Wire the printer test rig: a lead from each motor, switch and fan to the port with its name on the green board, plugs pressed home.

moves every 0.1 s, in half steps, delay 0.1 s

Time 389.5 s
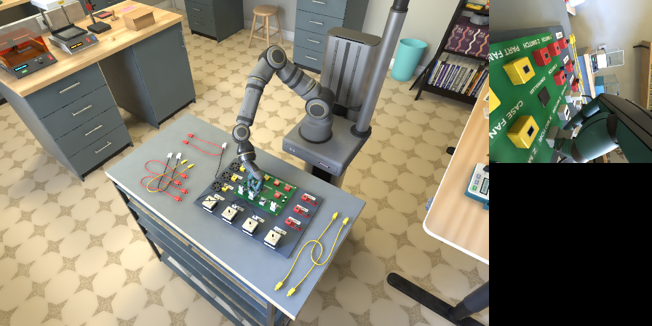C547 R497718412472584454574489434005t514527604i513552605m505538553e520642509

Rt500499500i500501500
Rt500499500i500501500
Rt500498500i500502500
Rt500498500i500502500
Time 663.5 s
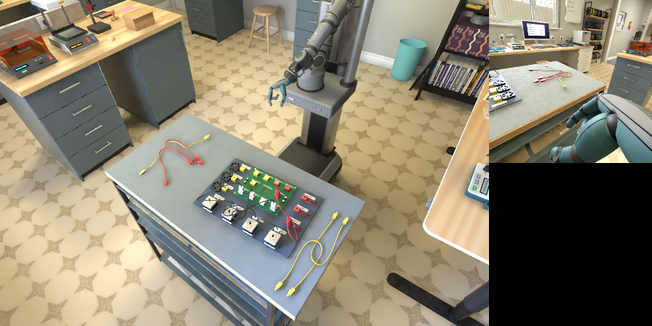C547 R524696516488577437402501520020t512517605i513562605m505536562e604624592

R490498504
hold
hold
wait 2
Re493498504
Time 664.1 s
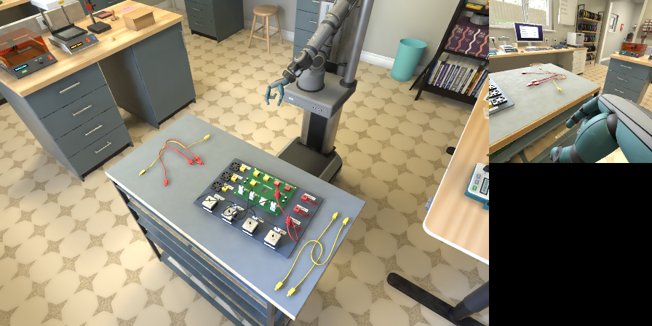C547 R523696517486577437402500522020t512517605i513562605m505536562e604624591

Re486494509
hold
hold
hold
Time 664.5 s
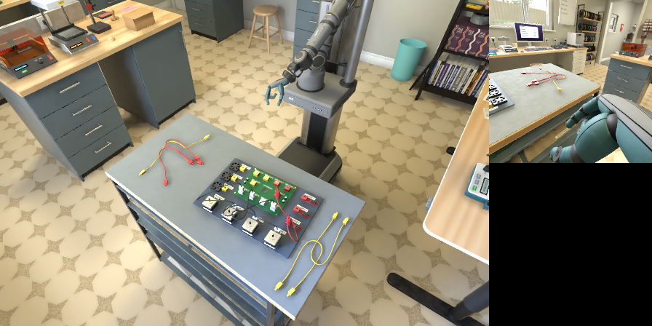C547 R523696517486577437402500522020t512517605i513562605m505536562e603624592

hold
B500502500
B500509500
B500520500
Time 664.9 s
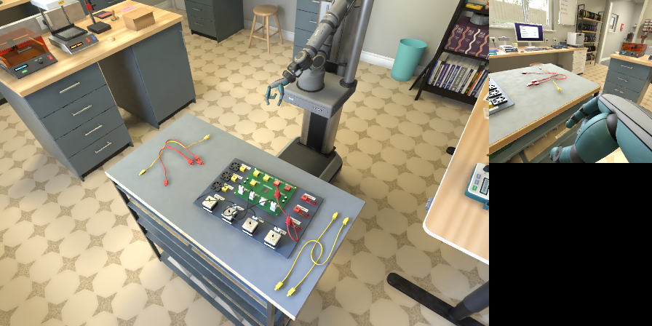C547 R523696516486577437402500522020t512517605i513562605m505536562e603624592

B500531500
B500541500
B500550501
B500558501
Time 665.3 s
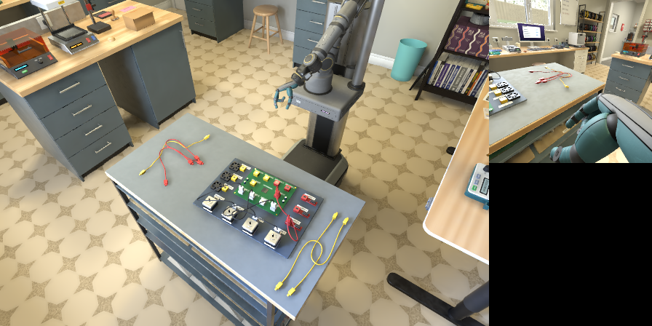C547 R534696508486577437402500522020t512517605i513562605m505536562e612624585

B500564501
B500568500
B500571500
B500573500
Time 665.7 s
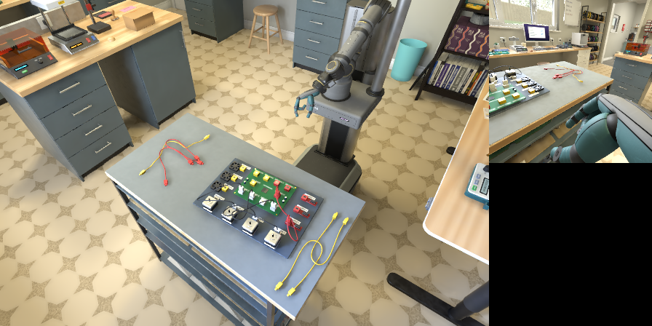C547 R555696491486577437402500522020t512517605i513562605m505536562e631624569

B500573501
B500570501
B500566500
B500560500
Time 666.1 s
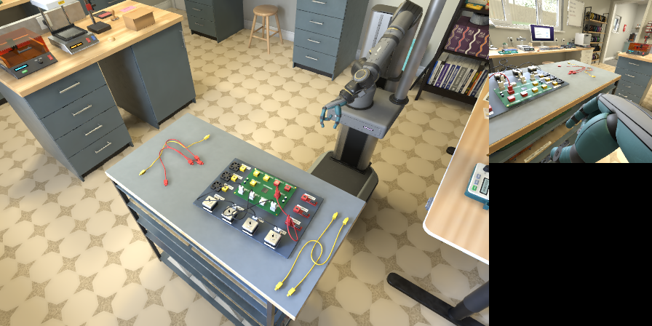C547 R580696471486577437402500522020t512517605i513562605m505536562e659624547

B500553500
B500545500
B500535500
B500525500
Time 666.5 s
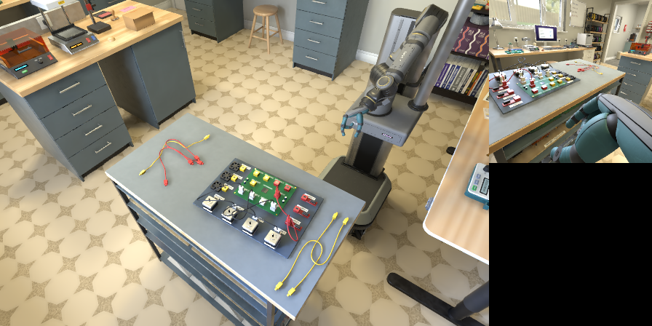C547 R594696460486577437402500522020t512517605i513562605m505536562e672624537

B500513500
hold
hold
hold
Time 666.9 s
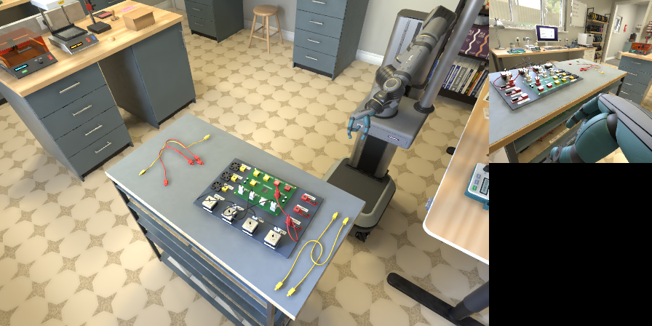C547 R597696457486577437402500522020t512517605i513562605m505536562e677624533

hold
hold
R497504500
R497510500e500510500
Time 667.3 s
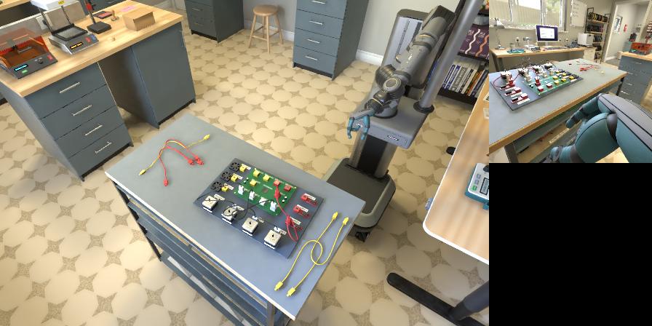C547 R598696457486577437402500522020t512517605i513562605m505536562e677624533

R497518500e499518501
R497526500e499528504
R497532500e499534501
R499540499e500540500
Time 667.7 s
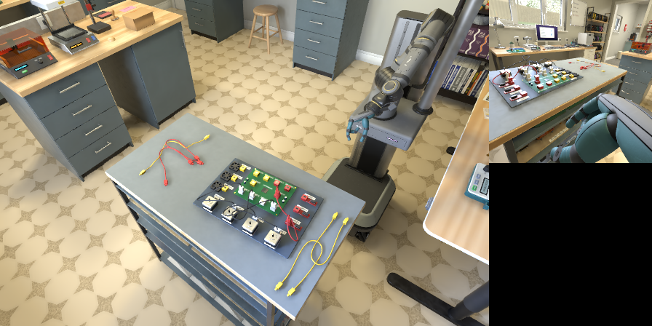C547 R597699457486577437402500522020t512517605i513562605m505536562e677626533

R499546499e501546499
R500554500e503550494
R499562501e507552487
R497558500e503550491
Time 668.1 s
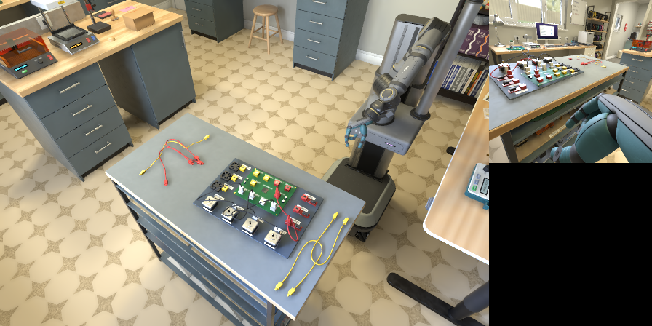C547 R598709457486577437402500522020t512517605i513562605m505536562e677636532

R497554500e501550496
R497548500e499550501
R499552501e501550499
R497550500e500550500
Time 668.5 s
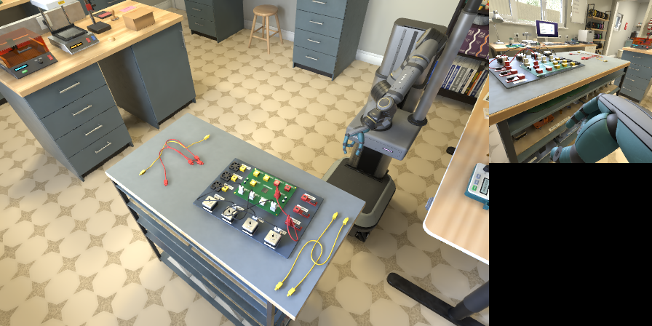C547 R597719457486577437402500522020t512517605i513562605m505536562e677645531

R499550499e500550500
R499550499e500550500
R499548499e499550501
R497550500e500550500
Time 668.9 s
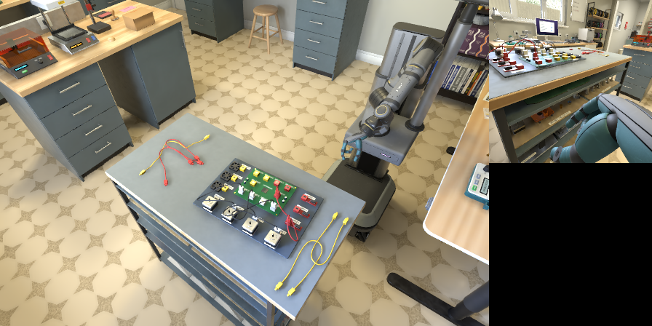C547 R597727457486577437402500522020t512517605i513562605m505536562e677652531

R497550500e499550501
R499552501e501552499
R500552500e500550500
R500550500e500550500
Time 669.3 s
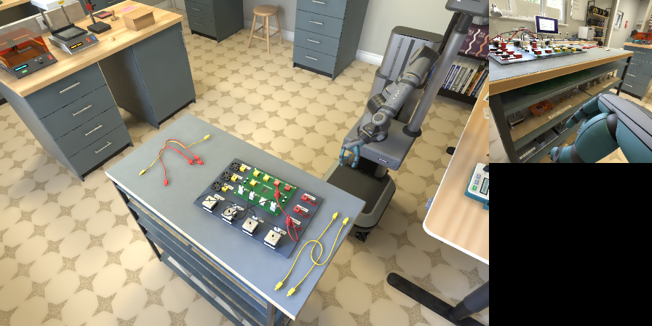C547 R597737457486577437402500522020t512517605i513562605m505536562e678663531

R499548499e500550500
R497548500e499550501
R497552500e501552499
R497552500e500552500
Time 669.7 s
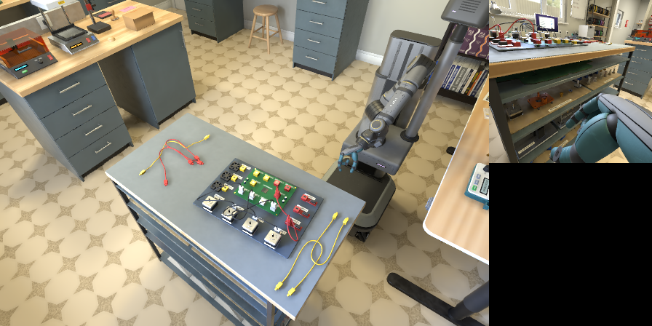C547 R597746457486577437402500522020t512517605i513562605m505536562e677672531

R499550499e499552501
R500550500e499552501
R500550500e500550500
R499550501e500550500
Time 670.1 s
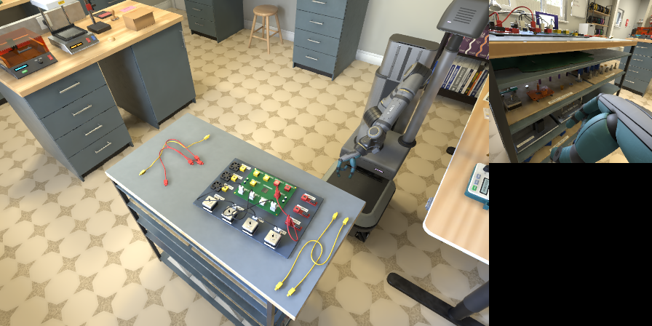C547 R597755457486577437402500522020t512517605i513562605m505536562e678682531

R497552500e500550497
R497550500e500550500
R497552500e501550499
R500548500e500550503
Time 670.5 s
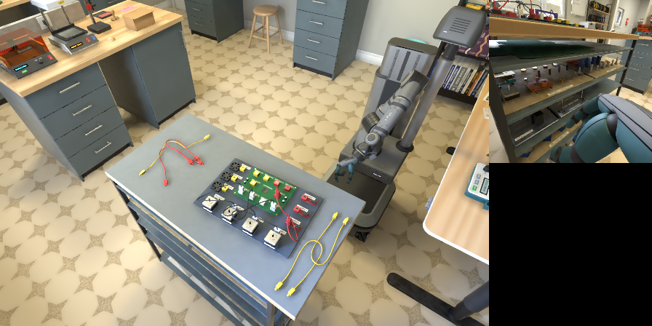C547 R597764457486577437402500522020t512517605i513562605m505536562e678690531

R500550500e499550501
R500548500e499550501
R497550500e500550500
R497550500e500550500
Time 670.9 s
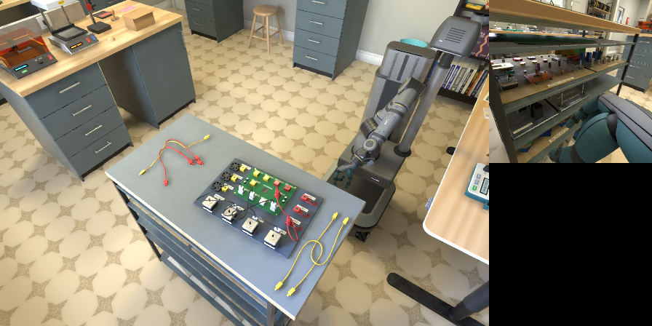C547 R597773457486577437402500522020t512517605i513562605m505536562e678699531

R499552499e500552497
R499550499e500550500
R499548499e499550501
R499550501e499550501
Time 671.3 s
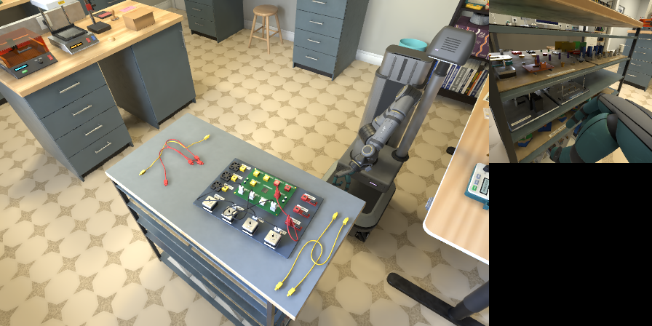C547 R597782457486577437402500522020t512517605i513562605m505536562e678708531

R500552500e500550500
R499550501e500550500
R499546499e499548504
R497540500e496548510
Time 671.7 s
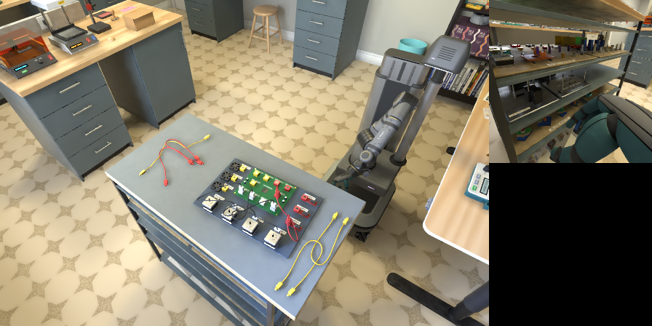C547 R597790457486577437402500522020t512517605i513562605m505536562e678715531

R499532499e493542513
R500524500e496532510
R500516500e499518504
hold
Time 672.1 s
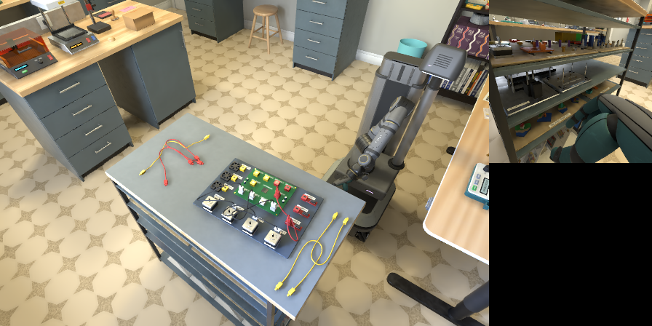C547 R597795457486577437402500522020t512517605i513562605m505536562e677723533

hold
hold
hold
R497510500e501510499
R497524500e500524500
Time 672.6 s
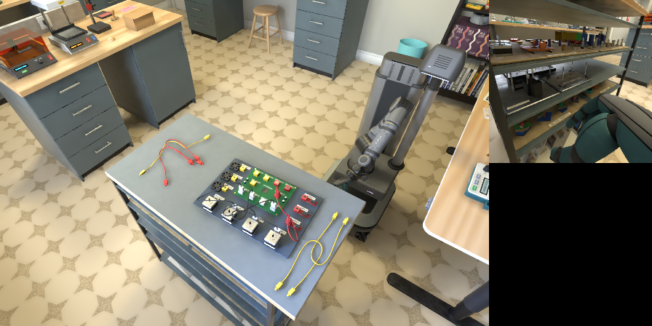C547 R597796457486577437402500522020t512517605i513562605m505536562e677724533

R497542500e501542499
R500558500e504552493
R500566500e507556487
R500560500e503554491
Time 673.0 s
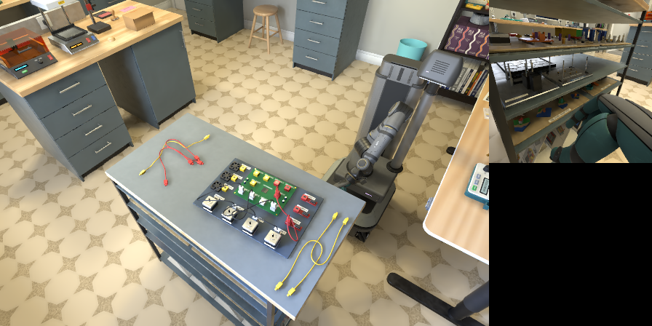C547 R597804457486577437402500521020t512517605i513562605m505536562e677730533

R499554499e501552496
R499550499e500550500
R500552500e501550499
R500548500e500548503
